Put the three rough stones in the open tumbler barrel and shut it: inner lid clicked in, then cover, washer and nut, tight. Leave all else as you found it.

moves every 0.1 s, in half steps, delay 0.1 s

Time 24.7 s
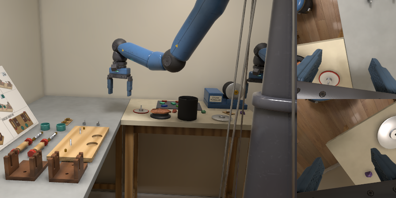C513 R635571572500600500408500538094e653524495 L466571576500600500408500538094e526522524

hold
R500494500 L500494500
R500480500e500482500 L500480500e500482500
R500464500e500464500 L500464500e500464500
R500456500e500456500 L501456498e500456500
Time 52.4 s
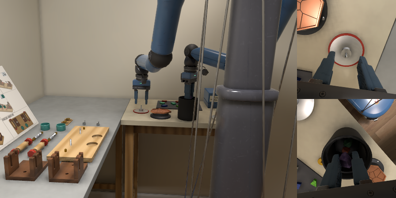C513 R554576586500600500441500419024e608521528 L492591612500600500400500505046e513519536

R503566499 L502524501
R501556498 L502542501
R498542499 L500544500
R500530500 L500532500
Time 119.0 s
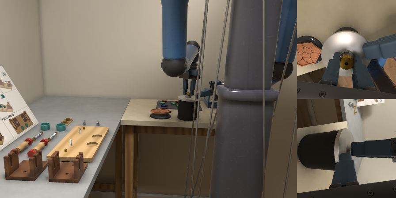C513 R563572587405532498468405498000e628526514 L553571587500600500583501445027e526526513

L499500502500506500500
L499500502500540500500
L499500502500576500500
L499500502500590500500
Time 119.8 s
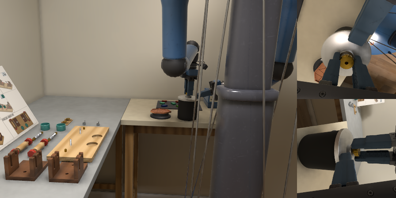C513 R563572587405532498468405499000e628526513 L553570586500600500516500401028e525526513

L499500502500590500500
L499500502500554500500
L501502503500520500500
hold
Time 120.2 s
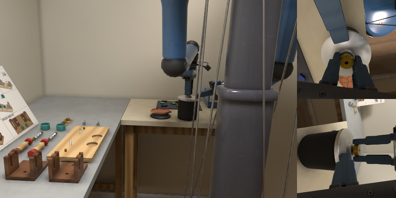C513 R563572587405532498468405499000e628526513 L553570587500600500459500409027e525526513

hold
L501502503500502500513
hold
hold
hold
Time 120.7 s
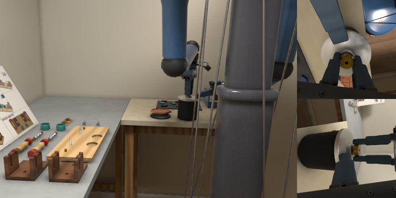C513 R563572587405533498468405499000e628526513 L553570587500600500457500410028e526525513

hold
L499500502
R501510498 L499496502
R507492499 L499478502
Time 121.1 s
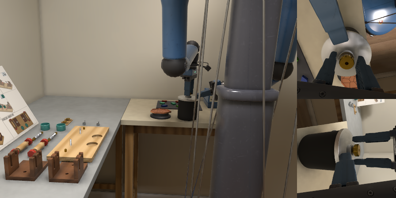C513 R563572587405533498468405499000e628526513 L553570587500600500456500410040e526526513

R518472499 L497460503
R548464501 L478452510
R570470500500500500540 L455454517500500500520
R564480500 L436474526
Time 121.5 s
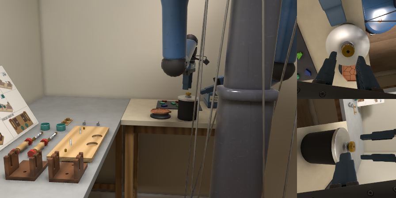C513 R570566587406534498466406499000e629526511 L549562588500600500456500410040e526525515

R543488502 L422494533
R521496503 L418504536
L424504534
L440504526
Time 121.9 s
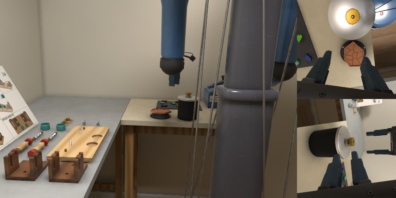C513 R579564587406534498466406499029e630526510 L533560596501600500456500410060e524525519

L460502515
R501498498 L482500505
hold
hold
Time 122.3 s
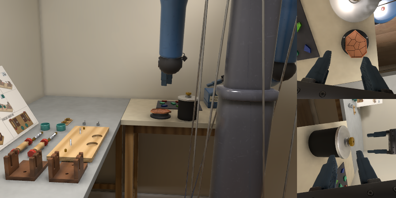C513 R578564587406534498466406499040e630526510 L525560599500600500456500410060e522524522

hold
hold
hold
hold
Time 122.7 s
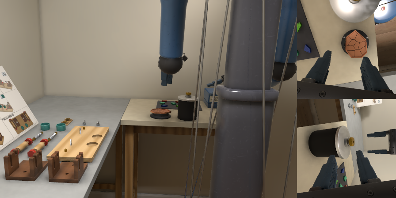C513 R578564587406534498466406499040e630526510 L525560599500600500456500410060e522524522

hold
hold
hold
hold
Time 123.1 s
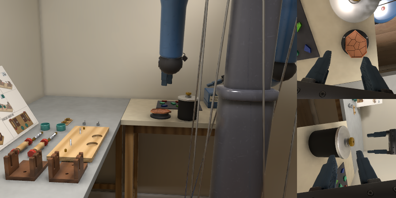C513 R578564587406534498466406499040e630526510 L526560599500600500456500410060e522524522

hold
hold
hold
hold
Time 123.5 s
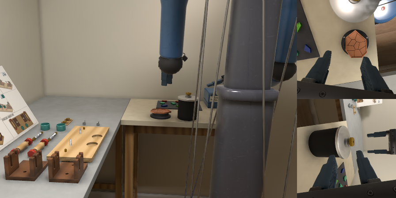C513 R578564587406534498466406499040e630526510 L526560599500600500456500410060e522524522

done
